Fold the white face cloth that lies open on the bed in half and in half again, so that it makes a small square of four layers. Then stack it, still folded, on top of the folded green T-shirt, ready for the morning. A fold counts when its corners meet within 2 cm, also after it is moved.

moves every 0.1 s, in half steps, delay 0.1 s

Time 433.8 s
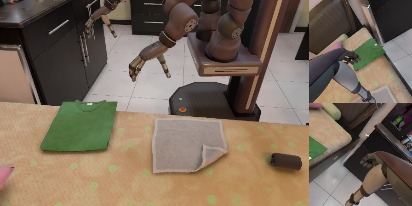C537 R435603541500600500400500498114t515476637i521609641m504609641r487610636l472611618e548520554 L500608445500600500600500502114t515524637i521391641m504391641r487390636l472389618e590497477

R501498502 L501498502
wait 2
Le507504492
hold
Le514506488
hold
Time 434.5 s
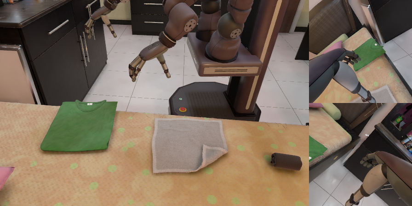C537 R435603542500600500400500498114t515476637i521609641m504609641r487610636l472611618e548520554 L499608445500600500600500502114t515524637i521391641m504391641r487390636l472389618e590497476

Le513506486
hold
Le515506485
Le516506484
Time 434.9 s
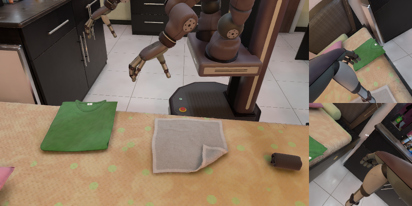C537 R435603541500600500400500498114t515476637i521609641m504609641r487610636l472611618e548520554 L500608445500600500600500502114t515524637i521391641m504391641r487390636l472389618e592498474

hold
Le516508482
Le517510482
Le521512480
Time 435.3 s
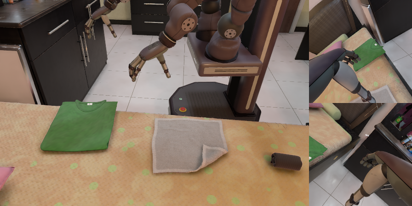C537 R435603541500600500400500498114t515476637i521609641m504609641r487610636l472611618e548520554 L500608445500600500600500502114t515524637i521391641m504391640r487390636l472389618e595499472

Le519512481
Le519512481
L501496502e520512478
Le520514478
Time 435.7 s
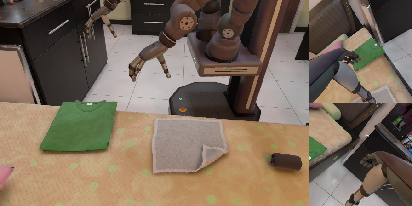C537 R435603542500600500400500498114t515476637i521609641m504609641r487610636l472611618e548520554 L500608445500600500600500502114t515524637i521391641m504391640r487390636l472389618e598501469

Le522516477
Le522518474
Le523520471
Le524522469
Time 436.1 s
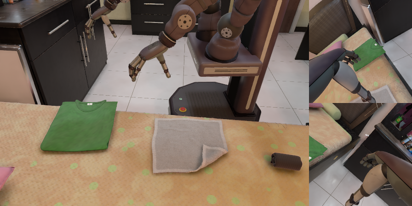C537 R435603542500600500400500498114t515476637i521609641m504609641r487610636l472611618e548520554 L500608445500600500600500502114t515524637i521391641m504391640r487390636l472389618e602504465

Le528528467
R504500500500498500500t500507502i500492500m500492500r500492500l501494503 L503498501498498501500t500493502i500508500m500508500r500508500l501506503e523526471
R507502496500494500500t500511502i500488500m500488500r500488500l501490502 L503500496498494501500t500489502i500512500m500512500r500512500l501510503e510510490
R513504486501488502500t500511502i500488500m500488500r500488500l500490502 L503502489498486501500t500489502i500512500m500512500r500512500l500510502e489486517
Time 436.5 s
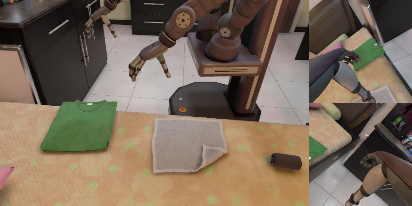C537 R435603541500600500400500498114t515477638i521607641m504608641r487608636l472610619e548520554 L500608445500600500600500502114t515523638i521393641m504392641r487392636l472390619e606508459

R522510474501476502500t500513500i500488500m500488500r500488500l500489500 L505506475500472500500t500487500i500512500m500512500r500512500l500511500
R530514463501470502500t500512500i500488500m500488500r500488500l500489500 L503508469500464500500t500488500i500512500m500512500r500512500l500510499
R529514466501470502500t500511500i500488500m500488500r500488500l500489500 L503510469500464500500t500489500i500512500m500512500r500512500l500511499e444456560
R525514471501474502500t500511500i500488500m500488500r500488500l500489500 L504512477500470500500t500488500i500512500m500512500r500512500l500511500
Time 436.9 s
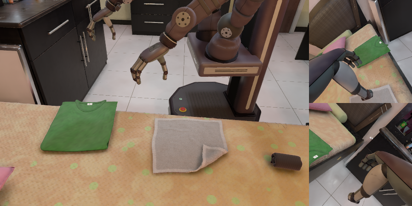C537 R438605538500600501401500487082t515494640i521590641m504591641r488591636l473594621e549518556 L500609442500600500599500516081t515506640i521410641m504409641r488409636l473406621e602504465

R521512475501476502500t500512500i500488500m500488500r500488500l500489500 L503510480501474502500t500488500i500512500m500512500r500512500l500512500
R522510477501478502500t500511500i500488500m500488500r500488500l500489500 L503510485501476502500t500489500i500512500m500512500r500512500l500512500e481494508
R520510478501480502500t500508500i500489500m500488500r500488500l500489500 L505508484501476502500t500493500i500511500m500512500r500512500l500512500e492500498
R526512472501474502500t500505500i500495500m500495500r500495500l500496500 L506510478500470500500t500495500i500505500m500505500r500505500l500505500e496506489
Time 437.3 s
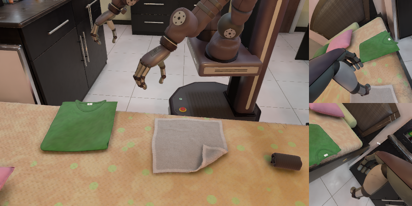C537 R442607533498600502404499472052t515508640i521575641m504576641r488576636l473580621e549515559 L500611437500600500595500532052t515492640i521425641m504425641r488424636l473421621e596500470

R536522458503462501500t500504500i500496500m500496500r500496500l500495500 L506514465500456500500t500496500i500504500m500504500r500504500l500505500e490506485
R546528443503448501500t500496500 L506516451500442500500t500504500m500501500l500502500e470502491
R554532432504442503500t500507499i500491498m500494499 L505520443498432501500t500493499i500509498m500505499e444494510
R556532431504438503500t500502500i500499500m500499500 L506520440498428501500t500498500i500501500m500501500e417486531
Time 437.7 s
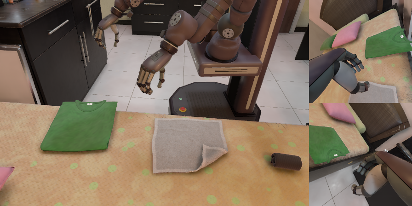C537 R447611526497600503412499453040t515513640i521568641m504568641r488569636l473572621e547513563 L501614432501600500585499553040t515487640i521432641m504432641r488431636l473429621e593501469

R558532430504438503500t500504500 L506522440498428501500t500496500e393484551
R558532430504438503500i500504501 L507524442498428501500i500496501e377488562
R558532427502438504500 L506524444498428501500t500499500
R558530430501438502500 L507524446498428501500
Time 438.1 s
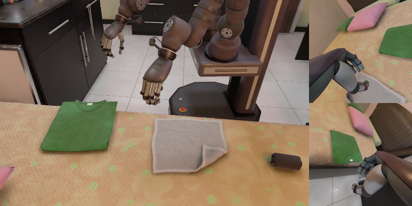C537 R456617514494600505434500425036t515516640i521567641m504567641r488568636l473571621e542513570 L502618422500600500556500583036t515484640i521433641m504433640r488432636l473429621e578499475

R555530434499440503500 L505524447497430499500
R553528435497442504500 L505524450497432499500
R555530434495440503500 L505526450495432498500e379546541
R557532433495440503500 L506528451495432498500
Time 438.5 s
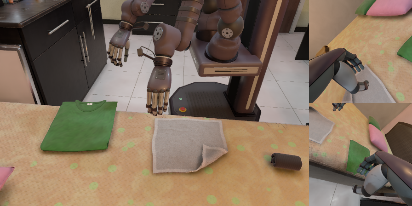C537 R465622502491600503465499406036t515516640i521567641m504567641r488568636l473571621e534516576 L503622412500600500518500598036t515484640i521433641m504433641r488432636l473429621e554501488

R557532433493438504500 L506530453495430498500
R557530433493438504500 L507532455496428497500
R555530434493438504500 L506532456496428497500
R555530434493438504500 L506532456496428497500
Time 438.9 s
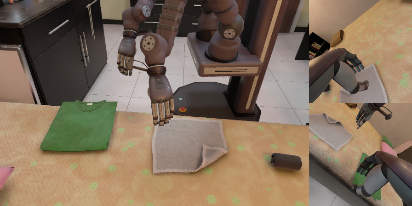C537 R474628490489599496500496400036t515516640i521567641m504567641r488568636l473571621e524524579 L503627403501600497478503597036t515484640i521433641m504433641r488432636l473429621e540510487

R554532436493438504500 L505532459496428497500
R551530438492438502500 L504530461497428499500
R548530442492440502500 L503530464497428499500
R550530441493440504500 L503530464497430499500
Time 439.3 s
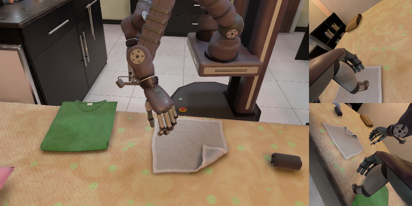C537 R483633478489599489536493407036t515516640i521567641m504567641r488568636l473571621e516536578 L504633396504600496439505579036t515484640i521433641m504433641r488432636l473429621e529521480

R555534434493440504500 L504534461496432497500
R561538424495442503500e501586422 L506538456497434499500
R567546414495442503500e516594407 L506544453497434499500
R571548409496444505500 L507548455500434500500
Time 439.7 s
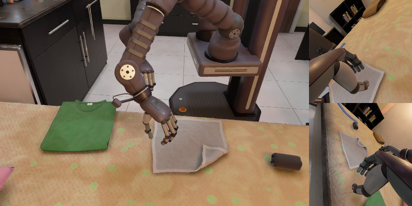C537 R492639467493598482566491426036t515516640i521567641m504567641r488568636l473571621e512550570 L504639389506600497413507549036t515484640i521433641m504433641r488432636l473429621e522536472

R567546418496448505500 L505548463500440500500
R557540433495456503500 L504540470500448500500
R540528453496468502500 L503528480501462502500
R527520470498478501500 L502516487501474502500
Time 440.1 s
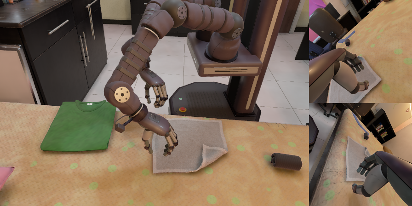C537 R503647452497597478586491450036t515516640i521567641m504567641r488568636l473571621e518566553 L505647382507600499401507514036t515484640i521433641m504433641r488432636l473429621e520555460

hold
hold
hold
hold
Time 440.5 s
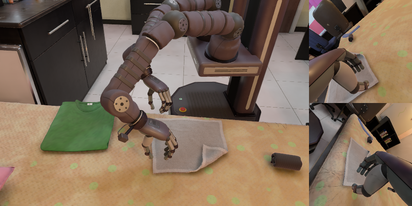C537 R506650448499597477591491458036t515516640i521567641m504567641r488568636l473571621e522572547 L505650380507600500400507503036t515484640i521433641m504433641r488432636l473429621e520561456

R503498501 L503498501
hold
hold
R504496503 L503494501
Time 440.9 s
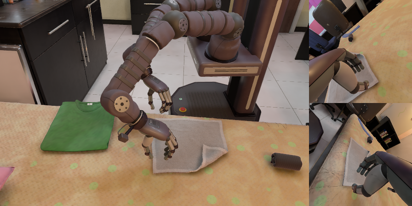C537 R507650448499597477591491458036t515516640i521567641m504567641r488568636l473571621e522572547 L506650380507600500400507503036t515484640i521433641m504433641r488432636l473429621e521561456

hold
hold
hold
hold
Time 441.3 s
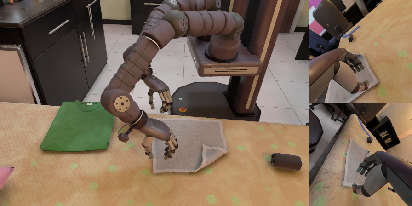C537 R507649448499597477591491458036t515516640i521567641m504567641r488568636l473571621e522571547 L506649380507600500400507503036t515484640i521433641m504433641r488432636l473429621e521561456

R502506499 L510496506500502500500
R501520497 L524496510500508500500
R501542493500502500500 L546492518498516501500
R500558491 L569490526499524503500e513406532
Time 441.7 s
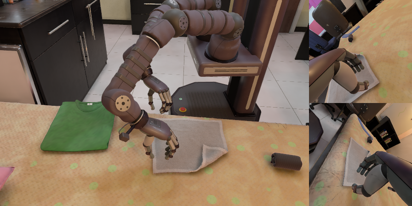C537 R507651448499597477590491458036t515516640i521567641m504567641r488568636l473571621e523572546 L507649381507600500400507505036t515484640i521433641m504433641r488432636l473429621e521559457

R501560493 L593488536499532503500e522388540
R501552497498502501500 L608488544501538502500
R500538500 L615492552501542502500
R498528501 L616494555502542504500
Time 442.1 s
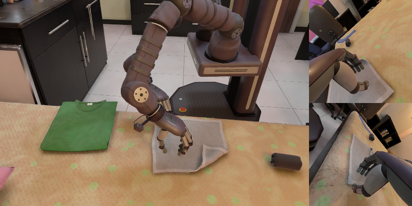C537 R507660446499597477590491457036t515516640i521567641m504567641r488568636l473571621e526581542 L520648385505600499402505521036t515484640i521433641m504433641r488432636l473429621e524541464

R501516502 L616502562502540504500
L615508565501538502500
L603514564501534502500
Rt500501500 L589514559501530502500
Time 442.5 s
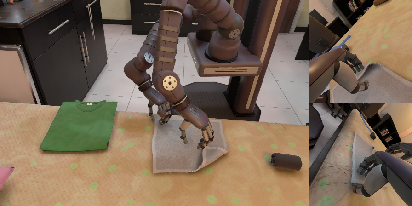C537 R506664446498597477590491457036t515516640i521567641m504567641r488568636l473571621e527583542 L539648395503600498410503544036t515484640i521433641m504433641r488432636l473429621e528527473

L565512544501522502500e488492536
L544506531500514500500
L525502516500508500500
hold
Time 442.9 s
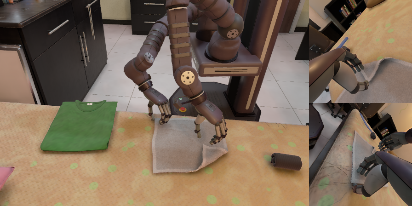C537 R506664446498597476590491457036t515516640i521567641m504567641r488568636l473571621e527583542 L551651403501600499418502557036t515484640i521433641m504433641r488432636l473429621e526524480

hold
hold
L501498502
hold
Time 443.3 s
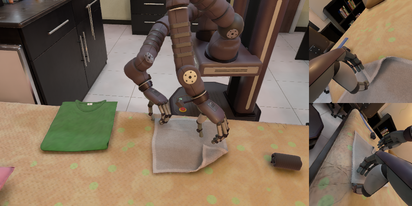C537 R506664446498597476590491457036t515516640i521567641m504567641r488568636l473571621e527583542 L553651404502600499419502559036t515484640i521433641m504433641r488432636l473429621e526525481

Rt500501500
hold
L499498503
hold
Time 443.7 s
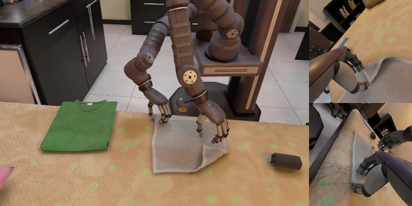C537 R506664446498597476590491457036t515516640i521567641m504567641r488568636l473571621e527583542 L553651404502600499419502558036t515484640i521433641m504433641r488432636l473429621e526525481

hold
L501506502500498500500
L501516502
L501534502500494500500
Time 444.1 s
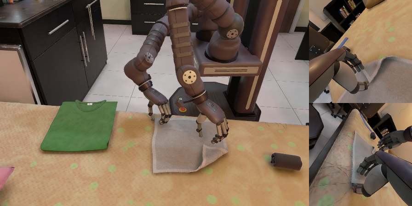C537 R506664446498597476590491457036t515516640i521567641m504567641r488568636l473571621e527583542 L552651404502600499419502558036t515484640i521433641m504433641r488432636l473429621e526525481

L501546502500492500500
L502548499
L500542500500494500500
L501532502
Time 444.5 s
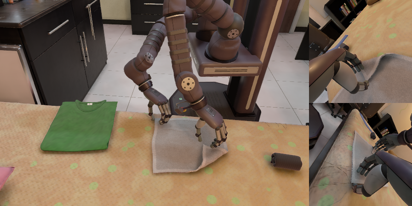C537 R506664446498597476590491457036t515516640i521567641m504567641r488568636l473571621e527583542 L552658404502600499417502555036t515484640i521433641m504433641r488432636l473429621e522531479

L501524502
L501514502
hold
Rt500501499
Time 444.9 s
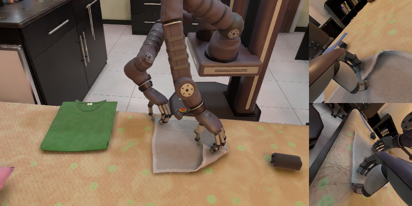C537 R506664446498597476590491457036t515517640i521567641m504567641r488568636l473571621e527583542 L552663404502600499416502554036t515484640i521433641m504433641r488432636l473429621e520535477

hold
hold
Lt500495500i500505500m500505500r500505500l500505500
Rt500499501
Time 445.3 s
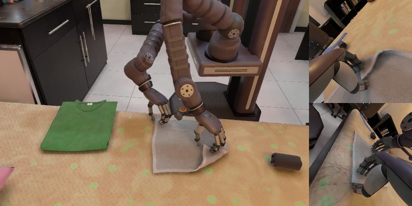C537 R506664446498597476590491457035t515517639i521567641m504567641r488568636l473571621e527583542 L552663404502600499416502554036t515484640i521433641m504433641r488432636l473429621e519536477

R501498502 Lt500495500i500505500m500505500r500505500l500505500
Lt500496500i500505500m500505500r500505500l500505500
Lt500496500i500505500m500505500r500505500l500505500
Rt500499500 Lt500496500i500506500m500505500r500505500l500505500
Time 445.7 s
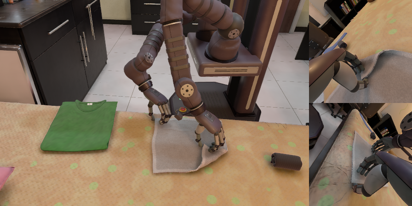C537 R506664446498597476590491457035t515517640i521567641m504567641r488568636l473571621e527583542 L552663404502600499416502554025t515478640i521438641m504439641r488438636l473435621e519536477

Lt500496500i500506500m500505500r500505500l500505500
Rt500498500 Lt500495500i500506500m500505500r500505500l500505500
Lt500495500i500506500m500505500r500505500l500505500
Lt499495500i500506500m500506500r500505500l500505500
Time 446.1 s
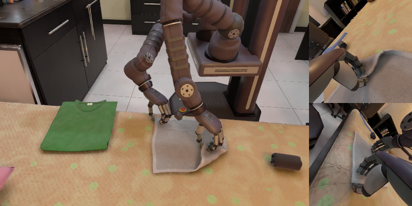C537 R506664446498597476590491457035t515517639i521567641m504567641r488568636l473571621e527583542 L552663404502600499416502554013t516473640i521445641m504445641r488445636l473442621e519536477

Lt499495500i500506500m500506500r500505500l500505500
Lt500495500i500507500m500506500r500505500l500505500
Lt500495499i500507499m500506499r500505500l500505500
Lt500494500i500507499m500506500r500505500l500505500
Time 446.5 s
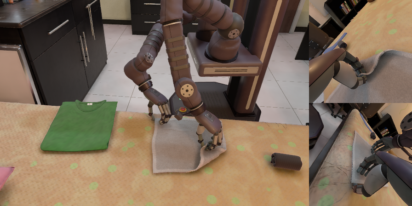C537 R506664446498597476590491457035t515517639i521567641m504567641r488568636l473571621e527583542 L552663404502600499416502554001t515468640i521451642m504452641r487451636l473448621e519536477

Lt500496499i499504498m500505499r500505500l500505500
Lt500492498i499507497m500502499l500504500
Rt500498501 Lt501486496i498510496m500503498
Lt502482494i498512495m500504497
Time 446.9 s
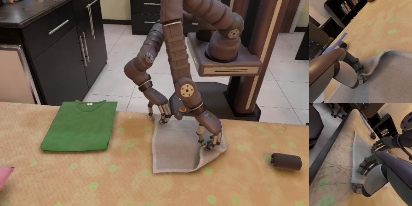C537 R506664446498597476590491457035t515517639i521567641m504567641r488568636l473571621e527583542 L552663404502600499416502554000t515468640i522453642m504455641r487457636l473454621e519536477

L503498501i498512495
L505490497501502502500
L507480492501504502500
Rt500497500 L514460483500508500500t501483495
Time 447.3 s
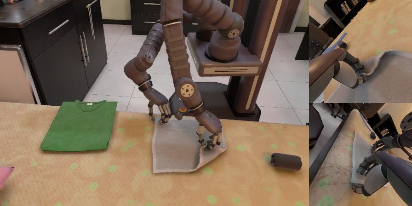C537 R506664446498597476590491457035t515517640i521567641m504567641r488568636l473571621e527583542 L553663404502600499416502554000t515467640i522453642m504456640r487457636l473455621e520535477

L517446477500510500500
L519444476500510500500
L515456481
Rt500498500 L510474490498504501500
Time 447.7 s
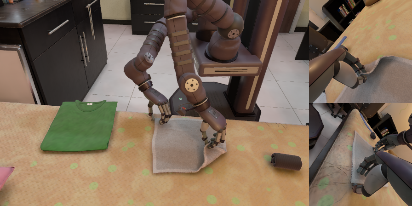C537 R506664446498597476590491457036t515516640i521567641m504567641r488568636l473571621e527583542 L555656400502600499419502558000t515467640i522453642m504456640r487457636l473455621e523530477

hold
L503494501
hold
L503496501500500500500
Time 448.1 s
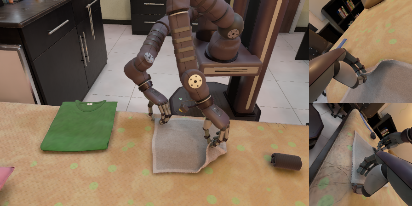C537 R506664446498597476590491457036t515516640i521567641m504567641r488568636l473571621e527583542 L556653399501600499420502560000t515467640i522453642m504456640r487457636l473455621e525528478

hold
hold
L506496494500502500500e508496489
L510494485500504500500e510496485
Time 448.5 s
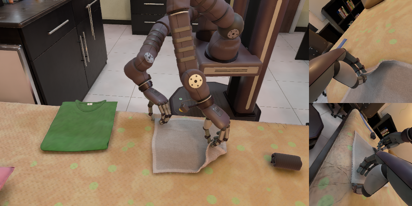C537 R506664446498597476590491457036t515516640i521567641m504567641r488568636l473571621e527583542 L556652399501600499420502560000t515467640i522453642m504456640r487457636l473455621e525528478

L524488469501510502500e514498476
L533486452501514502500
Rt500499500 L546490438501516502500
L550502432501518502500
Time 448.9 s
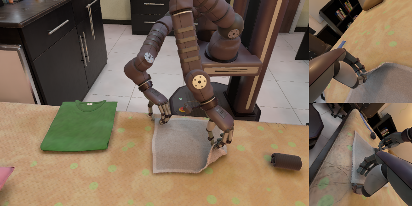C537 R506664446498597476590491457036t515516640i521567641m504567641r488568636l473571621e527583542 L559651394501600499423501563000t515467640i522453642m504456640r487457636l473455621e527527475

L551518431501518502500
L547532436501516502500
L539540447
L532540458498508501500
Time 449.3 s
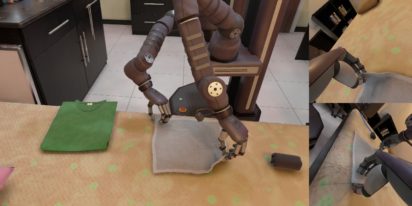C537 R506664446498597476590491457036t515516639i521567641m504567641r488568636l473571621e527583542 L567654383500600500429500571000t515467640i522453642m504456640r487457636l473455621e528533466

L520534471
Rt501499500 L512526484
L506516494
hold
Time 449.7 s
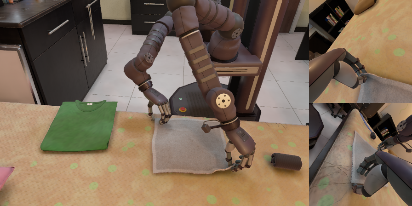C537 R506664446498597476590491457036t515516639i521567641m504567641r488568636l473571621e527583542 L571660377500600500432500573000t515467640i522453642m504456640r487457636l473455621e525542460

L502500499
hold
hold
Rt501500501
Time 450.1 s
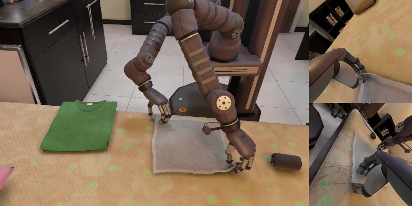C537 R506664446498597476590491457036t515516639i521567641m504567641r488568636l473571621e527583542 L572661376500600500432500573000t515467640i522453642m504456640r487457636l473455621e525544460

Lt501487496i498509496m501501499r500498500l500497500
Lt500501498i499495498m500489500r499486501l499489501
L501498502t500516500i500480499m500479501r499480501l499479501
Lt500522500i500476499m500475501r500478500l500477500
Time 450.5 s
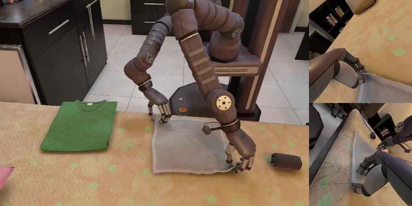C537 R506664446498597476590491457036t515516640i521567641m504567641r488568636l473571621e527583542 L572661376500600500432500573000t515466640i522452642m504454640r487454636l472452621e525544460

Lt500520500i499480499m500482500r501488499
Li499491499r501489499l501491499
Rt500500499 Lt500503500i499498500l500494499
hold
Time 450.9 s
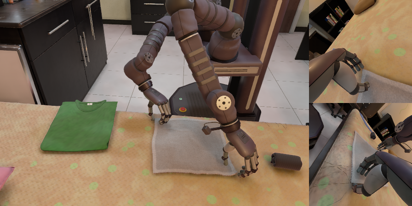C537 R506664446498597476590491457036t515516640i521567641m504567641r488568636l473571621e527583542 L572661376500600500432500573045t515488639i521428640m504428640r487432636l472429621e525544460

Ll500498500
hold
hold
L504490495t500497500i500502500r500506500l500506500
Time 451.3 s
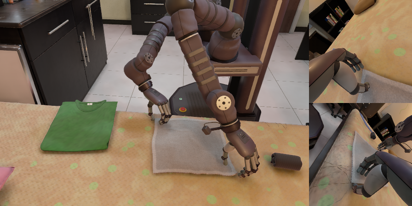C537 R506664446498597476590491457036t515516639i521567641m504567641r488568636l473571621e527583542 L572661376500600500432500573046t515489640i521428641m504428640r488427636l472425621e525544460

L506482490t500493499i500504499m500502500
L499462489t500498500i500502500m500501500l500505500
Rt501500501 L486444492t500494499i500504499m500503499r500503500l500503500
L465440499500496500500t500499500i500501500m500501500e555420504
